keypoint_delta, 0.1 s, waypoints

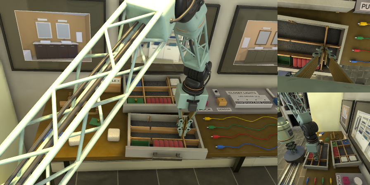R 266 820 855, 0 100 1, 100 0 3, 4. Camera 1633, 4 58 81, 100 -7 0

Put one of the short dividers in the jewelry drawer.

R500500500478500500523500501
